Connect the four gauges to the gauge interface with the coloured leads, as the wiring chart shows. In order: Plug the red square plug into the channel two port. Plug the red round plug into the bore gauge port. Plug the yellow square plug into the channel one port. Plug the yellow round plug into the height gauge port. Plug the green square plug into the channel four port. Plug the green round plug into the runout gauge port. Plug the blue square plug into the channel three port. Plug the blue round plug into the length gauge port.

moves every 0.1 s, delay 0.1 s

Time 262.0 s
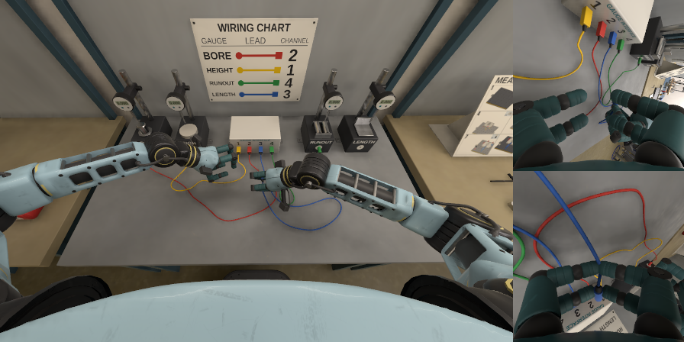C557 R509633324449581528414454476000t519495608i519506607m481511608r481489608e604587271 L476620333561574528572434521026t519521609i519479609m481479609r481521609e386562269 E500557

R578508514506510468500e519480497 L424497498504494532500
R580507515506509470500e520480495 L423498498504493533500
R581506515505509474500e521480490 L422498497504493533500
R582506515504508478500e522479487 L424498497504493533500
R582505515503507482500e524477482 L429498497504494531500
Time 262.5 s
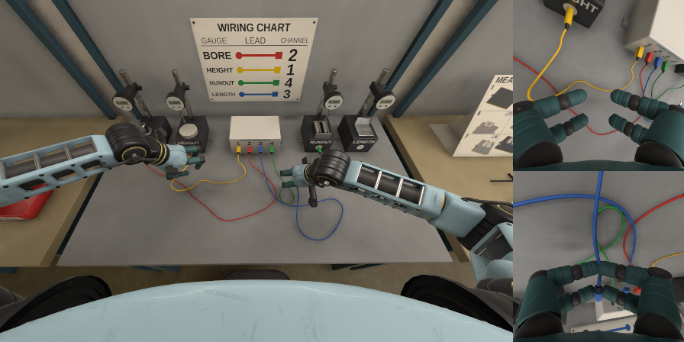C557 R541636331486591539402491485000t519495608i519506607m481511608r481489608e613579268 L445620332522590536591468525026t519521609i519479609m481479609r481521609e379554259 E500557

R582505514502506486500e524475480 L438498497504494527500
R582506514502506489500e522475479 L452498498503495521500
R581506514501505491500e520475479 L467498498502496515500
R581507514500505492500 L481499499501498509500
R580507514500505493500 L491499499501499505500
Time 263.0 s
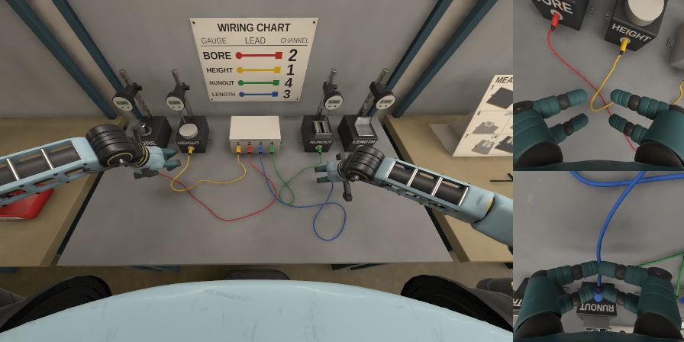C557 R573639337503591542401507492000t519495608i519506607m481511608r481489608e622569260 L425619332495591540595492530026t519521609i519479609m481479609r481521609e377553255 E500557

R580509514499505493500r500519482
R578510514499505494500
R570514518499504495500
R558518522500503496500
R538519523500502497500
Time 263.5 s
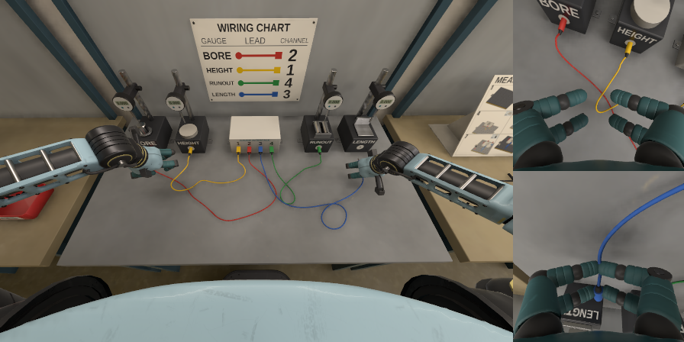C557 R603644344512591540401514498000t519495608i519506607m481511608r481489608e624566257 L424619332493591541595494530026t519521609i519479609m481479609r481521609e377553255 E500557

R520517520
R507511513
hold
Ri500483484
hold
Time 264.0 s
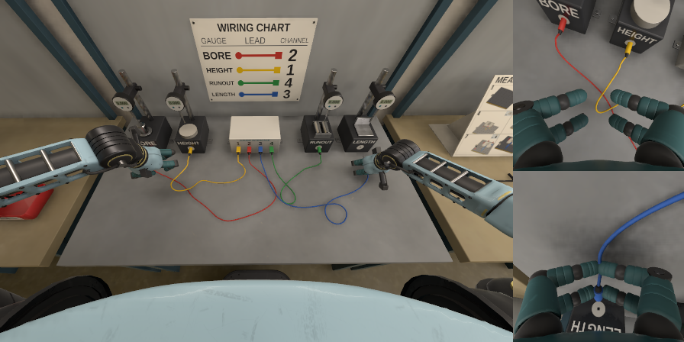C557 R608649350514591539401515499000t519495608i519506607m481511608r481489608e621569260 L425619332493591541595494530026t519521609i519479609m481479609r481521609e377553255 E500557

hold
hold
hold
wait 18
R500498506
R500497515
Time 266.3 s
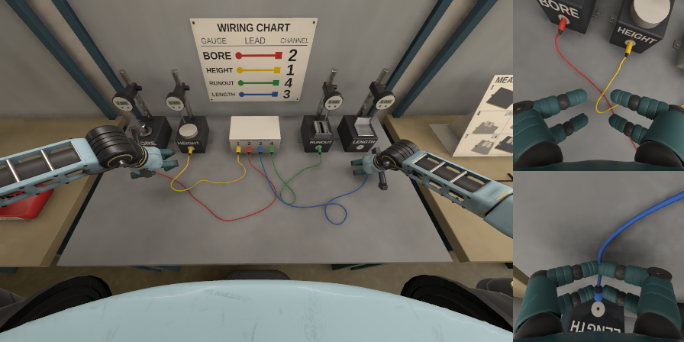C557 R608649350514591540401516499000t519495608i519506607m481511608r481489608e621570260 L425619332493591541595494530026t519521609i519479609m481479609r481521609e377553255 E500557

R500496524500499499500
R501496529
R500496527500499499500
R500497520
R500498512
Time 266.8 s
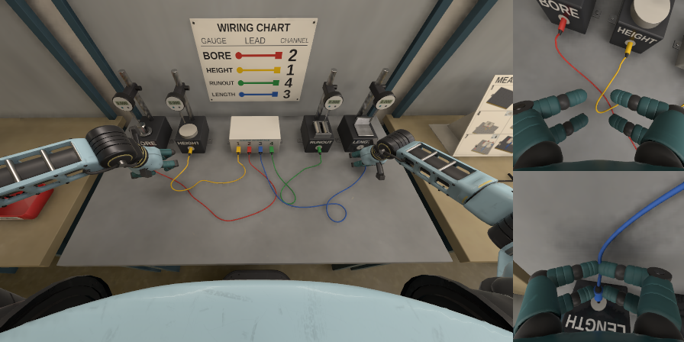C557 R608648360514591539401516498000t519495608i519506607m481511608r481489608e616573267 L425619332493591541595494530026t519521609i519479609m481479609r481521609e377553254 E500557

hold
hold
hold
hold
R500500505
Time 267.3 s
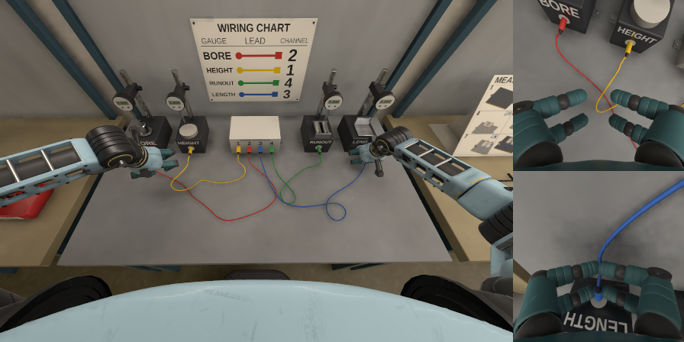C557 R608647362514591539401516498000t519495608i519506607m481511608r481489608e615574269 L425619332493591541595494530026t519521609i519479609m481479609r481521609e377553255 E500557

R499499509
R499499512
R499499512
R500499511
hold
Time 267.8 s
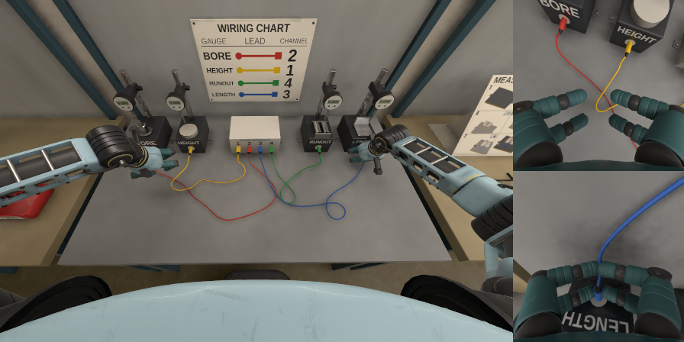C557 R608648365514591540401516498000t519495608i519506607m481511608r481489608e613575272 L425619333493591541595494530026t519521609i519479609m481479609r481521609e377553256 E500557

R500499502e501496501
R500499499
R500499497
R500499496
hold
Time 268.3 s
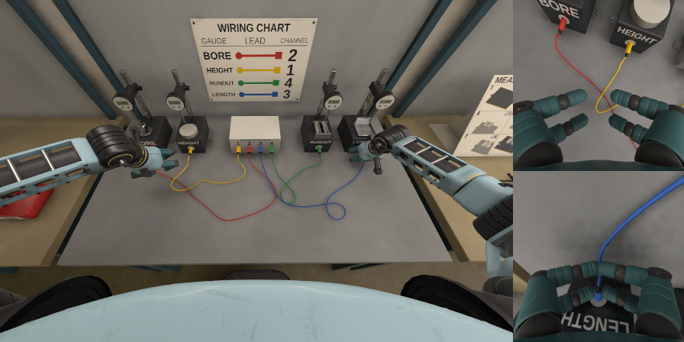C557 R608648364514591540401516498000t519495608i519506607m481511608r481489608e614573270 L424619332493591541595494530026t519521609i519479609m481479609r481521609e377553255 E500557

hold
hold
hold
Rt500510491i500485487m500483485r500518485 Lt500509505i500491505m500491505r500509505
Rt500502496i500494494m500491492r500509492
Rt500491500i500506500m500502499r500499499 Li500492504
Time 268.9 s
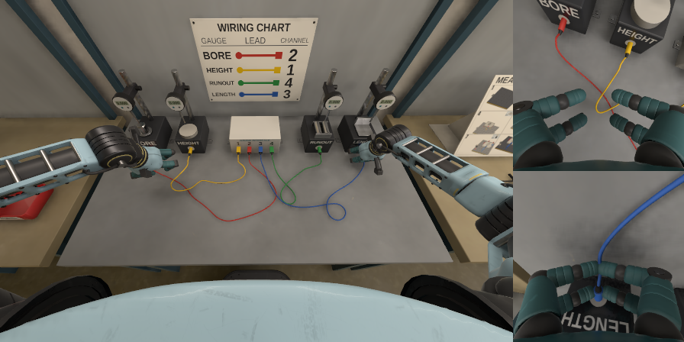C557 R608647363514591539401516498000t519495608i519506607m481511608r481489608e615573270 L425619332493591541595494530037t519527613i519474612m481474613r481527612e377552254 E500557

Rt500488502i500511503m500506501r500494501
Rt500488502i500513503m500506501r500494501 Lt500501501
Ri500510502m500506501r500495501
Rt500498500i500504500m500502500r500498500
Ri500500499
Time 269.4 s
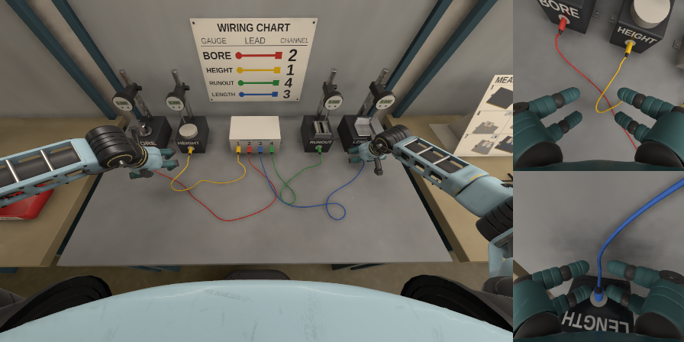C557 R608647363514591539401516498021t519482609i519519609m481518609r481482609e615573270 L425619332493591541595494530044t519530614i519470614m481470614r481530614e377553255 E500557

R499496498i500498500m500499500
R498490494t500501500
R496480487
R492468479501499500500
R485464468t500490502i500510502m500510502r500490502
R475466457501497500500t500487505i500513505m500513505r500487505
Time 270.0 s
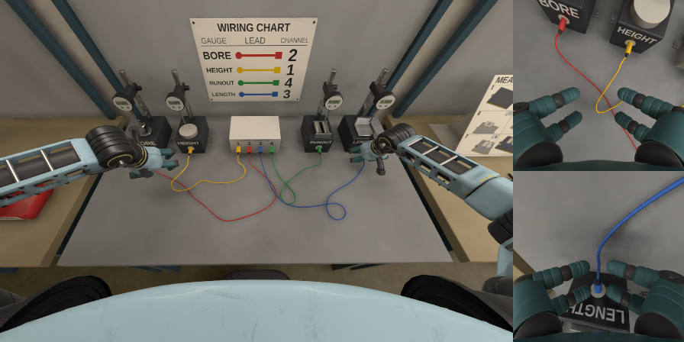C557 R607641359514590540401517498018t519483609i519517609m481517609r481482609e619569264 L425619332493591541595494530044t519530614i519470614m481470614r481530614e377552254 E500557

R466472449500496501500
R460476443499495501500i500507503
R458479441498495501500t500498501
R458480440498495501500r500499501
R459481442498494502500
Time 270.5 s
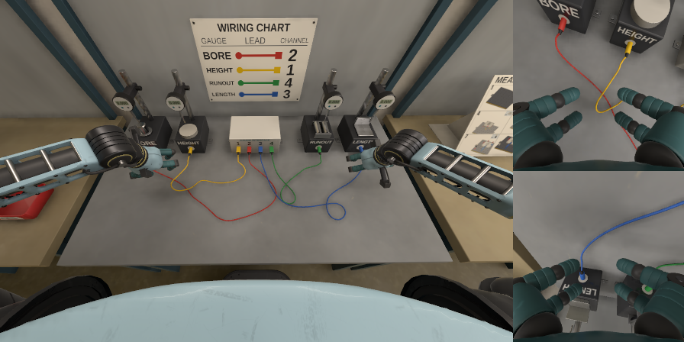C557 R593630339512590541402517492044t519470614i519530614m481530614r481470614e626559253 L425619332493591541595494530044t519530614i519470614m481470614r481530614e377553255 E500557

R460482443498495502500
R465484451498495502500
R473488462
R483492475498498501500
R491496486
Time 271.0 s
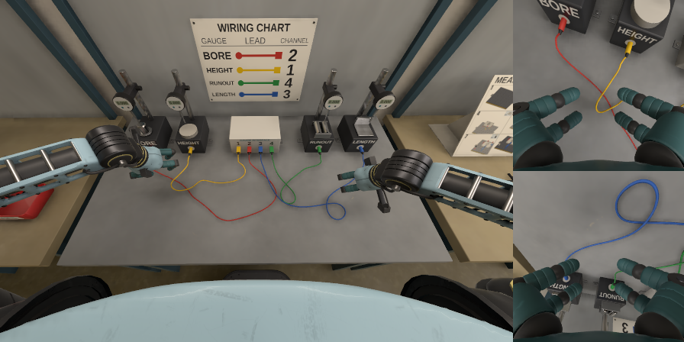C557 R579624320508591541402515486044t519470614i519530614m481530614r481470614e629553247 L425619332493591541595494530044t519530614i519470614m481470614r481530614e377553255 E500557

hold
hold
hold
hold
hold
